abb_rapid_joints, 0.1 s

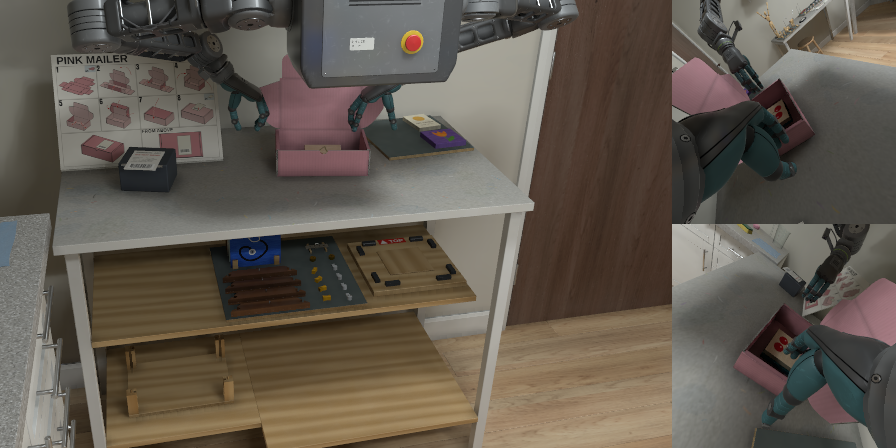R joints 71 67 -109 132 68 -33 -16, 305 -129 1013, 0 0 -100, 14 99 0, 94, tips 15 -8 124, 21 101 126, 4 101 125, -12 101 121. L joints 53 74 -83 123 100 -50 -65, 335 206 1025, 1 -1 -100, 16 99 0, 32, tips 15 -23 124, 21 -71 125, 4 -70 125, -13 -71 122. Torso joints 694. Base. Camera -1503 495 1732, 85 -25 -47, -26 -96 4
T_ROB_R: MoveAbsJ [71.3,66.5,-109.2,132.1,68.3,-33.4,-15.9], vmax, fine, tool0;
T_ROB_R: g_MoveTo 94.1;
T_ROB_R: Set_thumb [15.2,-8.0,124.3];
T_ROB_R: Set_index [20.9,101.2,125.6];
T_ROB_R: Set_middle [4.0,101.0,125.2];
T_ROB_R: Set_ring [-12.3,101.2,121.3];
T_ROB_L: MoveAbsJ [53.5,73.7,-83.0,122.5,100.3,-50.0,-64.7], vmax, fine, tool0;
T_ROB_L: g_MoveTo 32.4;
T_ROB_L: Set_thumb [14.8,-23.2,124.4];
T_ROB_L: Set_index [20.8,-70.8,125.0];
T_ROB_L: Set_middle [4.1,-70.4,125.3];
T_ROB_L: Set_ring [-12.7,-71.3,121.7];
Set_torso [694.0];
Set_base [0.0,0.0,0.0];

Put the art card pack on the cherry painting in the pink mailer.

T_ROB_R: MoveAbsJ [72.6,76.6,-111.0,132.4,82.8,-33.6,-37.2], vmax, fine, tool0;
T_ROB_R: g_MoveTo 92.9;
T_ROB_R: Set_thumb [15.0,-7.0,124.7];
T_ROB_R: Set_index [20.9,100.7,125.7];
T_ROB_R: Set_middle [4.0,100.9,125.1];
T_ROB_R: Set_ring [-12.4,101.3,121.3];
T_ROB_L: MoveAbsJ [53.5,73.7,-83.0,122.6,100.2,-50.1,-64.6], vmax, fine, tool0;
T_ROB_L: g_MoveTo 32.5;
T_ROB_L: Set_thumb [14.8,-23.3,124.4];
T_ROB_L: Set_index [20.8,-70.6,124.9];
T_ROB_L: Set_middle [4.1,-70.0,125.2];
T_ROB_L: Set_ring [-12.7,-71.5,121.7];
Set_base [0.0,-0.2,0.0];
